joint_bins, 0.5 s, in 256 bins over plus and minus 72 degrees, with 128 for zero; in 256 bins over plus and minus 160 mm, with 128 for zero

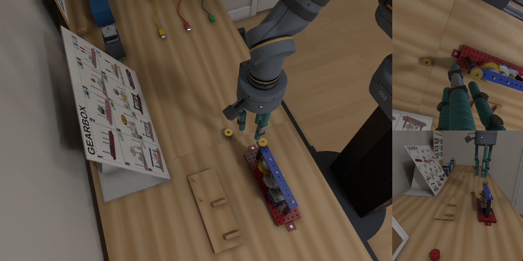R joints 87 -95 36 108 -10 41 113, 428 -104 144, 0 1 -100, -90 43 0, 38. Torso joints 821. Base. Camera 666 251 868, -12 -48 -87, -95 32 -5

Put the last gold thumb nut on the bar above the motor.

125 140 137 124 129 122 33 76 129 128 128 128
